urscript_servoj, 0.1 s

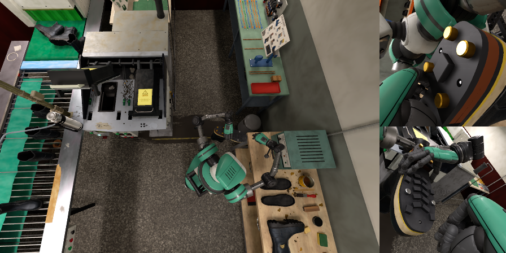R joints 107 15 -46 80 111 -89 -32, 450 71 1196, 7 26 -96, -27 94 23, 0, tips 21 44 81, 17 48 125, 7 44 74, -10 40 66, -22 38 60. L joints 82 73 -27 114 148 -108 -85, 324 233 1123, 25 -35 -90, 80 60 -1, 80, tips 21 -1 125, 21 -95 125, 4 -97 125, -12 -98 122, -27 -91 108. Torso joints 178. Base. Camera -157 187 2448, 16 22 -96, 83 -56 1
servoj([1.8646, 0.2590, -0.8113, 1.4031, 1.9331, -1.5481, -0.5588]) # right
rq_move(255) # right
set_thumb([0.021, 0.044, 0.081]) # right
set_index([0.017, 0.048, 0.125]) # right
set_middle([0.007, 0.044, 0.074]) # right
set_ring([-0.010, 0.040, 0.066]) # right
set_little([-0.022, 0.038, 0.060]) # right
servoj([1.4340, 1.2666, -0.4702, 1.9898, 2.5847, -1.8791, -1.4813]) # left
rq_move(41) # left
set_thumb([0.021, -0.001, 0.125]) # left
set_index([0.021, -0.095, 0.125]) # left
set_middle([0.004, -0.097, 0.125]) # left
set_ring([-0.012, -0.098, 0.122]) # left
set_little([-0.027, -0.091, 0.108]) # left
set_torso([0.178])
set_base([0.000, 0.000, 0.0000])

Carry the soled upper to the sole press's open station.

servoj([1.8650, 0.2589, -0.8121, 1.4081, 1.9321, -1.5468, -0.5548]) # right
set_thumb([0.022, 0.045, 0.081]) # right
set_middle([0.006, 0.043, 0.074]) # right
servoj([1.4426, 1.2671, -0.4660, 1.9852, 2.5941, -1.8854, -1.4735]) # left
rq_move(81) # left
set_thumb([0.019, -0.057, 0.113]) # left
set_index([0.021, -0.064, 0.124]) # left
set_middle([0.004, -0.081, 0.124]) # left
set_ring([-0.012, -0.091, 0.123]) # left
set_little([-0.027, -0.093, 0.108]) # left
set_base([-0.010, 0.014, 0.0072])
